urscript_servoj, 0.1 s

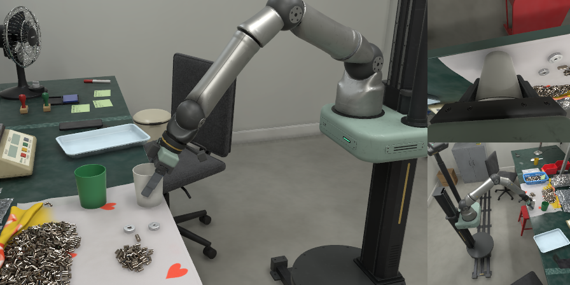R joints -20 57 -7 82 -34 12 53, 750 147 54, 56 -5 -83, 8 100 0, 77. Torso joints 507. Base. Camera 885 1295 638, -25 -89 -38, -96 27 0
servoj([-0.3407, 0.9966, -0.1219, 1.4237, -0.5892, 0.2017, 0.9300])
rq_move(76)
set_torso([0.507])
set_base([0.000, 0.000, 0.0000])

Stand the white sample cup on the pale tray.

servoj([-0.3343, 0.9779, -0.1118, 1.4301, -0.5880, 0.2139, 0.9203])
rq_move(83)
